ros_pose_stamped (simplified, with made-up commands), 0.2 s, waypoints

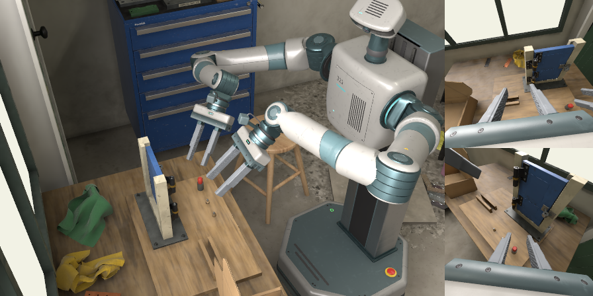R 645 -99 151, 60 34 -73, 51 -86 0, 43. L 685 107 243, 72 -10 -69, -14 -99 0, 61. Base. Camera 1151 1019 1274, -35 -66 -66, -88 48 -1
right_pose: {position: {x: 0.6448, y: -0.0993, z: 0.1507}, orientation: {x: -0.896, y: -0.244, z: -0.358, w: 0.095}}
right_gripper: {position: 0.0428}
left_pose: {position: {x: 0.6852, y: 0.1071, z: 0.2434}, orientation: {x: 0.916, y: -0.063, z: 0.395, w: 0.026}}
left_gripper: {position: 0.0606}
base: {forward: 0.0000, left: 0.0000, turn_left: 0.000}

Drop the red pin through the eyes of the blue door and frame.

right_pose: {position: {x: 0.6226, y: -0.1029, z: 0.1014}, orientation: {x: -0.917, y: -0.141, z: -0.369, w: 0.057}}
left_pose: {position: {x: 0.6857, y: 0.1077, z: 0.2436}, orientation: {x: 0.914, y: -0.062, z: 0.399, w: 0.027}}
base: {forward: 0.0008, left: 0.0002, turn_left: 0.000}
